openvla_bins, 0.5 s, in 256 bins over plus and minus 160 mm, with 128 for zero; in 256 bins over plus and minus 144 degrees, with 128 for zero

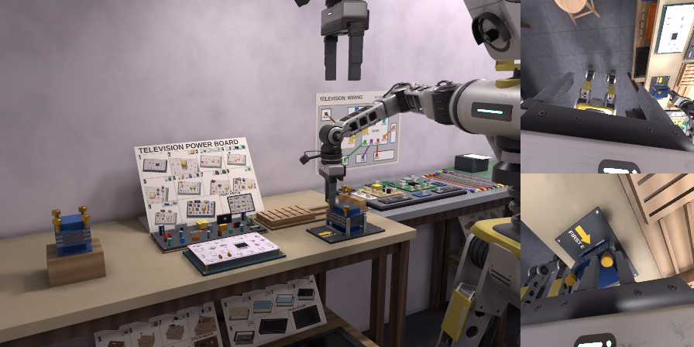R 225 84 1394, 2 98 21, -14 -21 97, 28. L 152 -186 812, 2 98 22, -19 -21 96, 110. Base. Camera 489, -2 -98 -22

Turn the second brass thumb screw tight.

128 128 128 128 128 128 24 128 128 128 128 128 128 255 128 128 128
